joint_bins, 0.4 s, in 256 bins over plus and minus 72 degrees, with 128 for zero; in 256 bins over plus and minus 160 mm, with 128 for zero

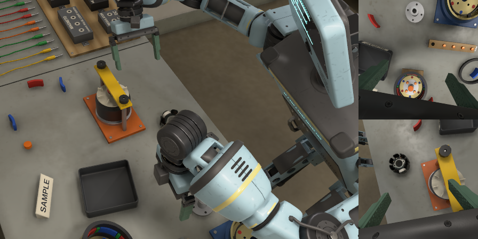R joints 118 69 -62 96 113 -102 121, 483 -369 203, -2 41 -91, 100 5 0, 110. L joints 132 16 -75 76 -85 109 -118, 565 72 217, 0 0 -100, 0 100 0, 110. Torso joints 313. Base. Camera 810 478 1029, -32 -56 -76, -91 40 9

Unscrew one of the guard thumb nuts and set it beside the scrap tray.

151 110 100 119 126 129 146 255 129 128 126 128 129 127 128 255 129 128 128 128
